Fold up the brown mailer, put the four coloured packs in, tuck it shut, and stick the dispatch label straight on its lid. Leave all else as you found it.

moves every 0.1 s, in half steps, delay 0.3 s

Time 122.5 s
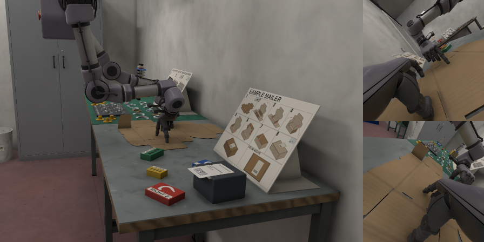C513 R481603605500600500465500594073t515487622i526607624m505544574r489540566l473538560e416544565 L488599651519584450471554579032t517485611i524421612m505457575r489460566l473462559e410533669

L485460532508500503500
L481450543510500504500
L478454549511500506500t501500500
L477458553513502506500t502497499
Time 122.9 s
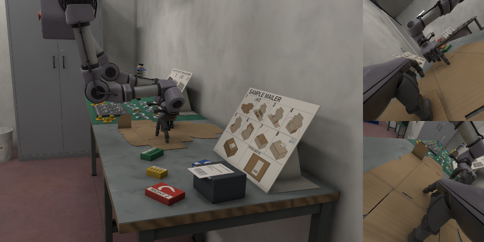C513 R481603605500600499465501594072t515488622i526607624m505544574r489540566l473538560e415544565 L487596653519585451470552580036t513489612i524421612m505457575r489460566l473462559e407535669

L480464551513502506500t503497499
L484478534510500504500
hold
hold
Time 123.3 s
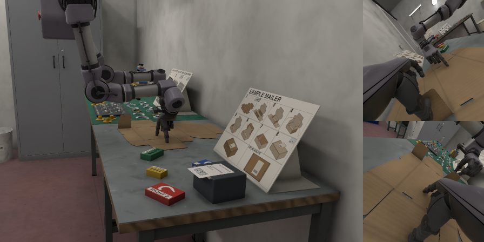C513 R481603605500600499465501594072t515488622i526607624m505544574r489540566l473538560e415544565 L483586664515590460469543585035t514488612i524421612m505457575r489460566l473462559e400538671

hold
Ri500502499
L498500502
hold
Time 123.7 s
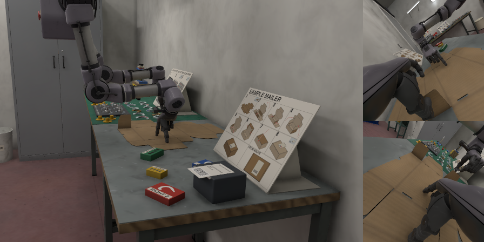C513 R481603605500600499465501594072t515488622i526607624m505544574r489540566l473538560e415544565 L482584666514591462468541586033t515487611i524421612m505457575r489460566l473462559e399538673

L498500502
hold
hold
L498502502
hold
hold
hold
hold
hold
hold
hold
hold
hold
Ri500501499
hold
hold
hold
hold
hold
hold
Ri500502499
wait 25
Rt500504501
hold
hold
hold
hold
hold
hold
hold
hold
hold
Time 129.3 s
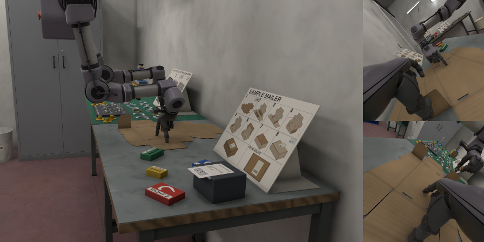C513 R481603605500600500465501594072t515488623i526607624m505544574r489540566l473538559e415544565 L482584666514591462468541586033t515487611i524421612m505457575r489460566l473462559e399538673

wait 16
Ri500501499
R492512501t500510503i500497501 L490498500504500503500t500502503i500497503
R492498499506500503500t500513502i499493502 L464494496515500507500t500506508i501494508
R494484497510500504500t500516501i499490502 L440494492525500508500t500508512i501491512
R503472494512500504500t500514497i499490500 L431498489527500508500t500508509i501492509
R519466493515500505500t500510492i499495499 L429504488521500509500t500510504i501492504
R536466492519500507500t500505493i500497498 L425520486513500506500t500509501i501491501
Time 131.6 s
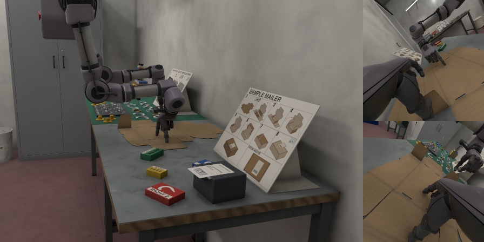C513 R481602605499600501465499594066t515492624i526603625m505544574r489540566l473538559e415545565 L479583667512594467467535588038t515490615i524417617m505457575r489460566l473462559e396540671

R550472490523500508500t500504493i500496496 L426534482508502503500t500510500i501491500
R562488492523500508500t500504493i499493492 L448538485508502503500t500509499i501491499
R578500496521500507500 L475538492509500506500t500507498
R591508499521500507500i500496493 L492538497511500506500t500504499
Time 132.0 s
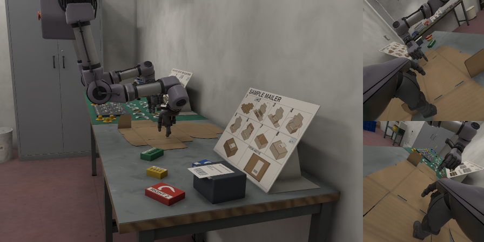C513 R484595604496599512465487593043t515509618i525591626m505544574r489540566l473538559e421545558 L463585665507598482465519592057t515502624i525404625m505457575r489460566l473462559e383545661

R583514499517500507500i500495493 L498534498512500504500
R549510500510500504500t500507499i499492499m500500499r500500499l500500499 L500520498
Rt500500501i500500501r500500499l500500499
Rt500498500i500501498m500500501r500500501l500500501
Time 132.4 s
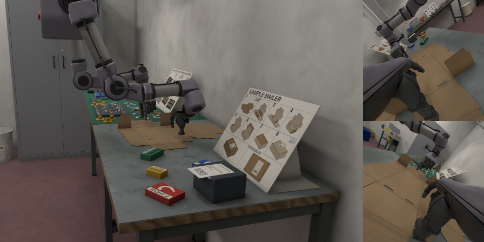C513 R500594604489595528466470589035t515513611i524583617m505544574r489540566l473538559e440539553 L455593662504599488465512593071t515512623i526395624m505457575r489460566l473462559e377546655

Rm500500501r500500501l500500501
hold
L500500500
L500502500
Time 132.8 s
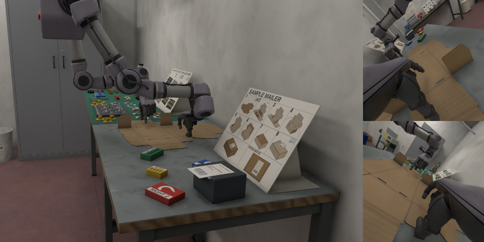C513 R505596604487594532467466588032t515515611i524579615m505544574r489540566l473538559e448535554 L455596662503600491465509593072t515512623i526395624m505457575r489460566l473462559e378546654

L502502498
R500500498
hold
hold
